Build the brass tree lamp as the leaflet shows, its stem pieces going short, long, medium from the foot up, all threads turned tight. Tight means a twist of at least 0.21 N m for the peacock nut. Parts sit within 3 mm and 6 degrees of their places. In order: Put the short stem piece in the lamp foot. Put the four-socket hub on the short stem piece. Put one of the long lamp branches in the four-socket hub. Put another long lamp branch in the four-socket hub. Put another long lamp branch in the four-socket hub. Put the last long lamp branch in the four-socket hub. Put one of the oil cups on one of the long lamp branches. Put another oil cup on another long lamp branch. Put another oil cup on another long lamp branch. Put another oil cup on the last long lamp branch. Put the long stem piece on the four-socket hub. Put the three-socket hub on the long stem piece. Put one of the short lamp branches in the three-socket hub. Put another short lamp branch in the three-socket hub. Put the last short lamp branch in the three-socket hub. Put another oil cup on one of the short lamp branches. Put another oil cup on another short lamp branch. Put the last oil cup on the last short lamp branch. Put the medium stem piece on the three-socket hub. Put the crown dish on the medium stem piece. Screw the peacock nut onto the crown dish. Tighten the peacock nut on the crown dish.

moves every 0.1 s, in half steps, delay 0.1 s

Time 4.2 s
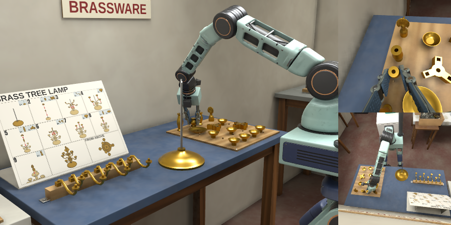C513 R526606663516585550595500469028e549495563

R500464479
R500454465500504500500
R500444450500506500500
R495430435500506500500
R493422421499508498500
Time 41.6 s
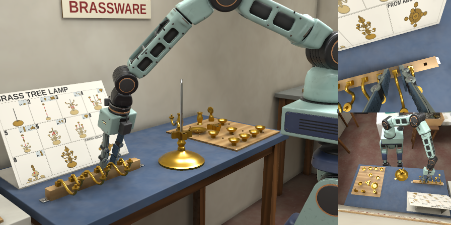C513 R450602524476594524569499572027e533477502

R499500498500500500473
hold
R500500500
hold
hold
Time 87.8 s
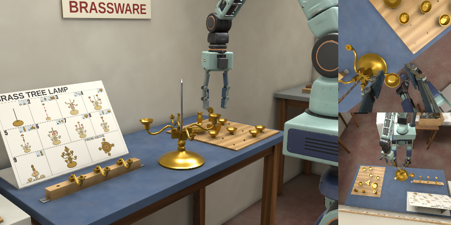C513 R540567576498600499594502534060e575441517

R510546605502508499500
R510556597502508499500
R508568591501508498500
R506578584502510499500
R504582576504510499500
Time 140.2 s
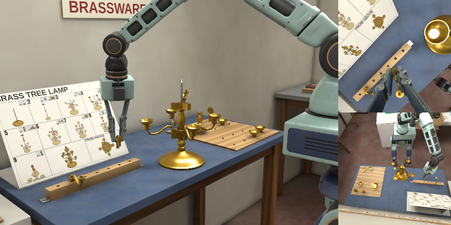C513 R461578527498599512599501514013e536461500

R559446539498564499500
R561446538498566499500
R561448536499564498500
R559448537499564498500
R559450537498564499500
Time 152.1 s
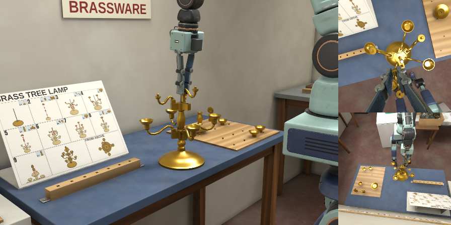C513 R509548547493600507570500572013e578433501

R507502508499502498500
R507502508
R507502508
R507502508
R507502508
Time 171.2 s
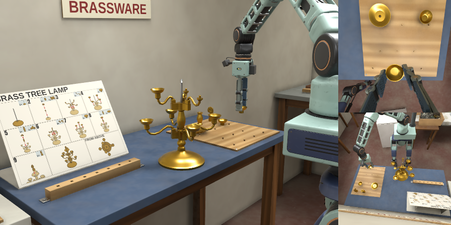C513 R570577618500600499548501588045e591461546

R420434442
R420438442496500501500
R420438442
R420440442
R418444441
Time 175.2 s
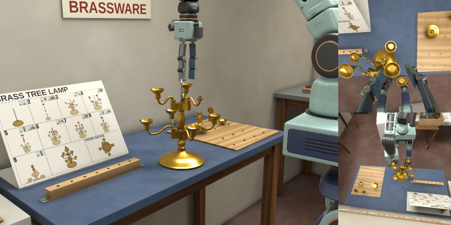C513 R515541580498600497556504582060e573444520

R525498543502540499500
R531504555502550499500
R535520561500556500500
R533534561500562500500
R527552548501564498500
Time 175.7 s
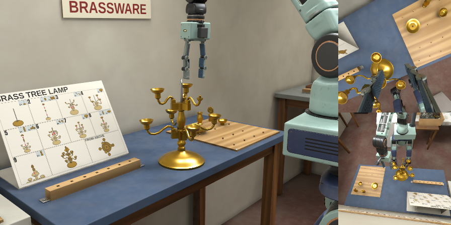C513 R522543592498600498585503553060e573446523

R517566535501562498500
R507578517502564499500
R499584504502566499500
R491580490502566499500
R487574485502560499500
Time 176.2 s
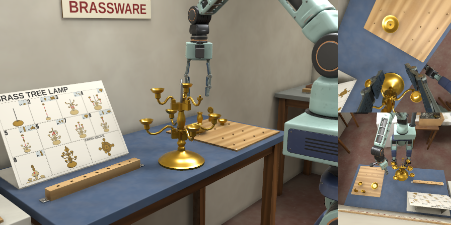C513 R525564598499600500599501490060e565454529

R488558487500546500500
R491538490500532500500
R496518495500518500500
hold
hold
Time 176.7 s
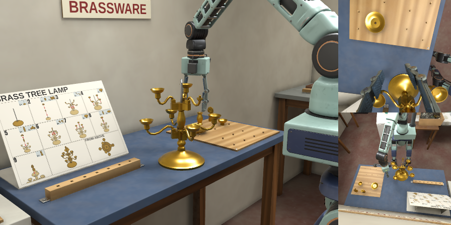C513 R523574596499600500593501464060e561457529

hold
hold
B500498500
B501495500
B502491500
B502487500
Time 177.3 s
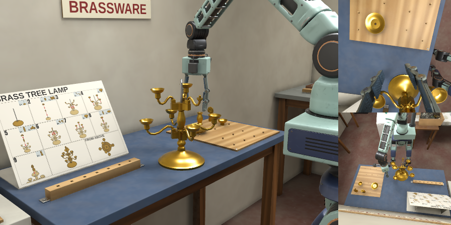C513 R524573597499600500593501464060e561457530

B503483500
B504479500
B504476500
B504474500
R500500500 B505471500
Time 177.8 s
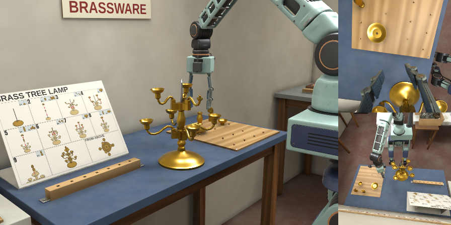C513 R530573608499600500593501464060e567457541

B506469500
B506466500
B506465500
B506464500
B507463500
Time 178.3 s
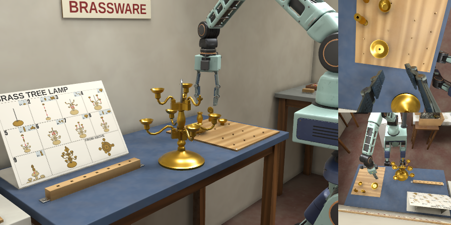C513 R538573622499600500593501464060e574457554

B507461500
B507461500
B506461500
B506462500
B507462500
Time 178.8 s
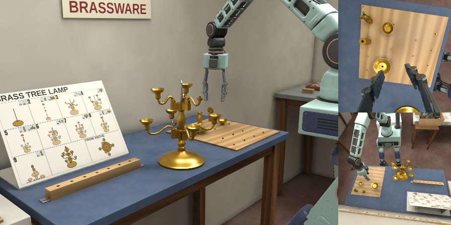C513 R548574641499600500593501464060e584457572

B507463500
B506466500
B505468501
B505470501
B505473500
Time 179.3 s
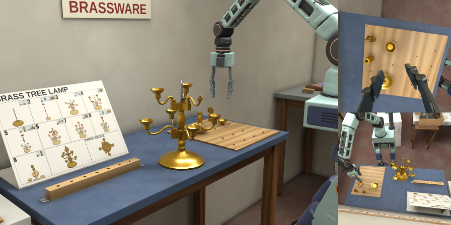C513 R557573657499600500593501464060e594457590

B504476499
B504478500
B503481500
B503485500
B502489500
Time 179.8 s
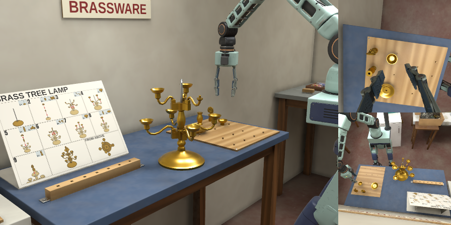C513 R563574668499600500593501464060e600457601

B501493500
hold
hold
hold
hold
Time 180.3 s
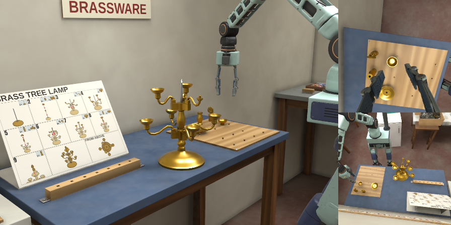C513 R564573670499600500593501464060e602457604

hold
R494526500500514500500
R487556500500532500500
R487586500499548498500
R490596501499556498500
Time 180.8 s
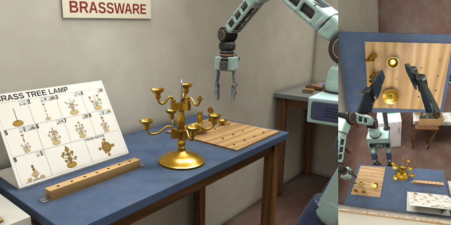C513 R563581670499600500587500450060e599461605

R496584499499548498500
R498558501500532500500
R500528500501516502500
R500508500
R500500500
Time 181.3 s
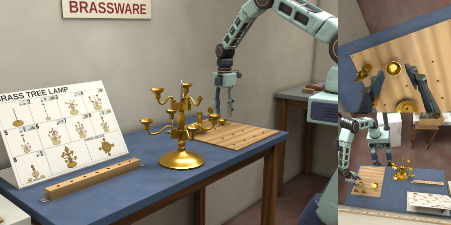C513 R562598670500600499567499425060e592472609

hold
R500504500
R496516501
R494530502502500499500
R495536504
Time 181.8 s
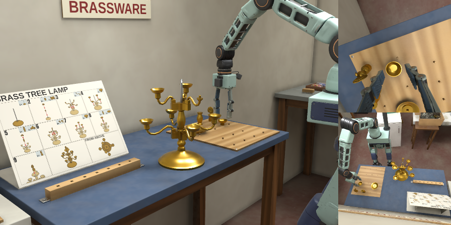C513 R561600670500600499567499426060e592473609

R498532501
R500518500
hold
R500500500
hold
R500500500500500500474
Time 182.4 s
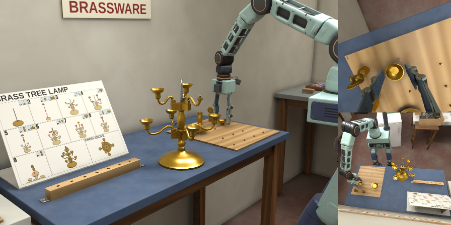C513 R561605670500600500567500426060e590477610

hold
hold
hold
hold
hold
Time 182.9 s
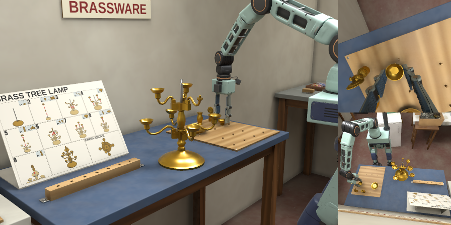C513 R561605670500600500567500426045e590477610

R500498500
R500490500
R499480496
R496472480
R492468461
R488462437
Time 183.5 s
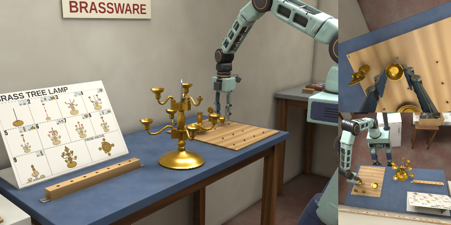C513 R560602669500600500567500426045e590473608

R484458417
R479454402
R477452396500500500500
R477452396
R479454396
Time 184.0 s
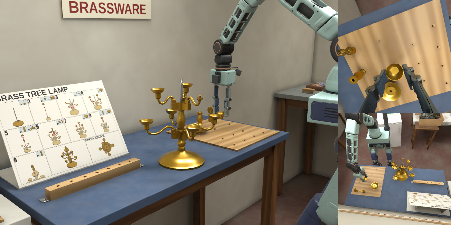C513 R555590646500600501567501426045e590458592

R477454396
R477452396
R475452395498502501500
R475452395
R476450397500500500500
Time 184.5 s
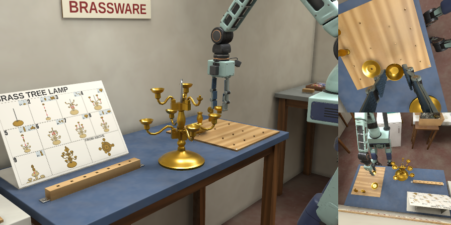C513 R549577618499600502566502425045e594445572

R476450399
R476450397
R474450399
R474448397
R472448398
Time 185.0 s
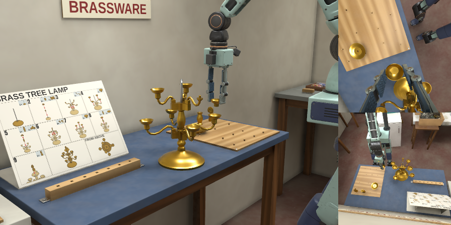C513 R541564591499600502566502425045e602437556

R470448400500500500500
R467448401
R464448400
R460452401
R457460406
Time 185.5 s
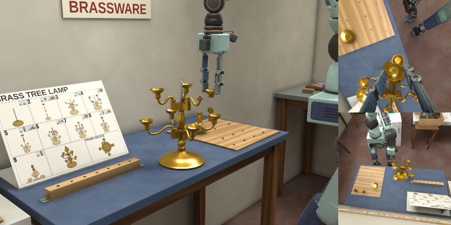C513 R533549564499600503566503425045e608434547

R457468413499500502500
R465482433
R474488454
R485496477
hold
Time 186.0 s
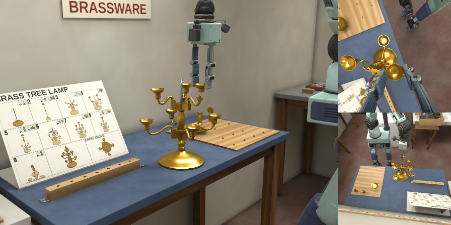C513 R522542543498600503566503425045e604436541

R500500500500500500500
hold
hold
R500504500
R500508500
